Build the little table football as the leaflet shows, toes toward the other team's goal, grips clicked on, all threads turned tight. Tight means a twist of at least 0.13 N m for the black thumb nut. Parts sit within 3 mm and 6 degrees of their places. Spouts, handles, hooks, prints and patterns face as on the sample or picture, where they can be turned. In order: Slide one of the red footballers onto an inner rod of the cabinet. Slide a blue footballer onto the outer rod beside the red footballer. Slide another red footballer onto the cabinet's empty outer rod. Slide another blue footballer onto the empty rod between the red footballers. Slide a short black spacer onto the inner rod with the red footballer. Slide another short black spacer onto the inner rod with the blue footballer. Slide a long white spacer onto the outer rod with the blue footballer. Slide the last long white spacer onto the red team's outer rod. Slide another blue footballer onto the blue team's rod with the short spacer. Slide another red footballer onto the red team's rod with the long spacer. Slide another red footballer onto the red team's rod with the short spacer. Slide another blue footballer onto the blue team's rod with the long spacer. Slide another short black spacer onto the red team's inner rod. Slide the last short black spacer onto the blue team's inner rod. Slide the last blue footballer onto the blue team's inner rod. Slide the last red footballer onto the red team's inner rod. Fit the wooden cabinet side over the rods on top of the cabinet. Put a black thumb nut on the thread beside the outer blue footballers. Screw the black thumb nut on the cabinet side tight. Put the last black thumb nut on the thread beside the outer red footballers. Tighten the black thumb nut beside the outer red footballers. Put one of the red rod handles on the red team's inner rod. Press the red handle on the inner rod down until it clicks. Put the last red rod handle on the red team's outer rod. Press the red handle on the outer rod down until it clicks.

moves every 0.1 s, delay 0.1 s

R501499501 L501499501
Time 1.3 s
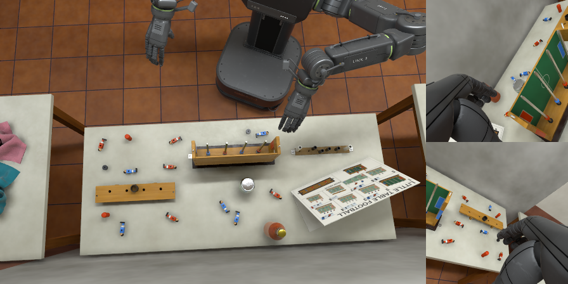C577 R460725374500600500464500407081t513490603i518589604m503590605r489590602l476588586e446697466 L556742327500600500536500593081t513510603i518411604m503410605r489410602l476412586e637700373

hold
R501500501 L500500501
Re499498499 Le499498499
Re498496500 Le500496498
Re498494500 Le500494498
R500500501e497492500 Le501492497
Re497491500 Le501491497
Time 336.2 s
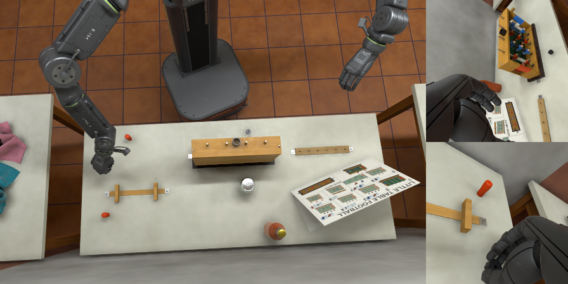C577 R399806293501600507453507412012t513525604i518548606m503551605r489544602l477545592e391698348 L608739355521594473578500563050t513492605i518429605m503429605r489429602l477427592e616677451

R547472498503476499500t501514496m501494498
R546473499503475500500
R547474500503475500500
R546474501503475500500
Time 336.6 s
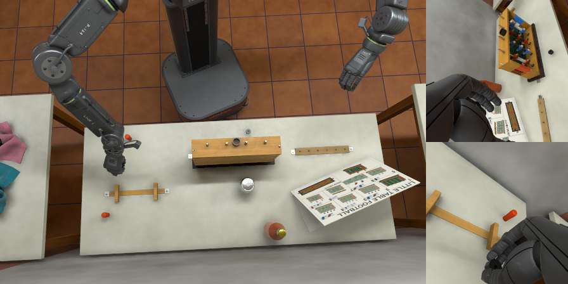C577 R413798292499599510476510403012t513525604i517548606m503551605r489544602l477545592e390694348 L608739355521594473578500563050t513492605i518429605m503429605r489429602l477427592e616677451

R545474501502476500500
R543475501502476500500
R542476502502476500500
R542476502502476500500t501512497i500492497
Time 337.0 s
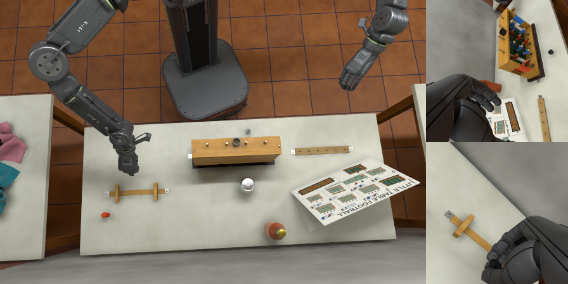C577 R427790292495599512504512401012t513525604i517548606m503551606r489544602l477545592e390690347 L608739355521594473578500563050t513492605i518429605m503429605r489429602l477427592e616677451

R541476503501476500500t500509498i500493498m500495498
R539477503501476500500
R538478504501475500500i499494498
R537478504501475499500t501510497
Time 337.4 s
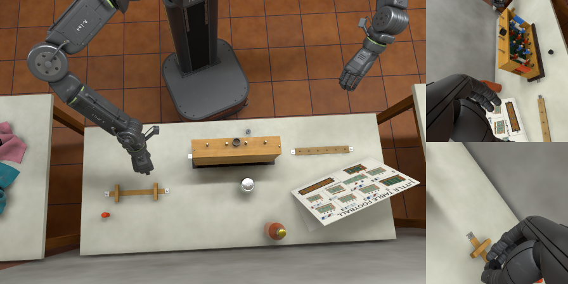C577 R441782293491599512530514406012t512524605i518547606m503551605r489544602l477545592e391687345 L608739355521594473578500563050t513492605i518429605m503429605r489429602l477427592e616677451

R536479504500475499500e506495494
R534479505500476499500
R532480505500476500500
R531481505500476500500
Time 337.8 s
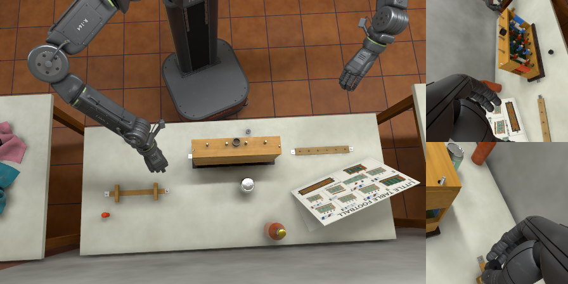C577 R453775294489599509556514418012t512524605i517548606m503551605r489544602l477545592e393685343 L608739355521594473578500563050t513492605i518429605m503429605r489429602l477427592e616677451

R530481506500475499500
R528482506500475499500e507496494
R527483507499475499500e509497493
R525484507499476498500
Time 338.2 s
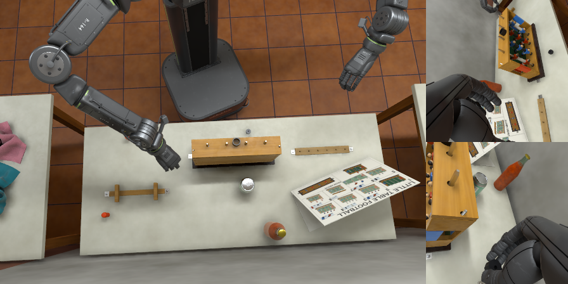C577 R462769295487599506576514437012t512524605i517548606m503551605r489544602l477545592e396682340 L608739355521594473578500563050t513492605i518429605m503429605r489429602l477427592e616677451

R523485507499476498500
R521486507500476498500
R520487508500476498500
R518488508500475498500
